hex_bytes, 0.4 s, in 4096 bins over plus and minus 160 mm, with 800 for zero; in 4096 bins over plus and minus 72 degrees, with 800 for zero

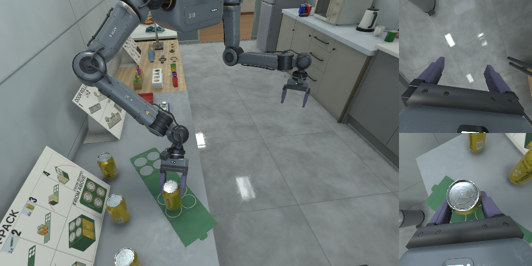R -118 679 496, -11 74 -67, -98 0 18, 65. L 469 614 984, -4 99 -16, -87 5 48, 94. Base. Camera 784, -2 63 77, 100 2 0

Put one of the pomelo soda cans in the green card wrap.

7B97F78F0800800800677800800800800800800000800800800
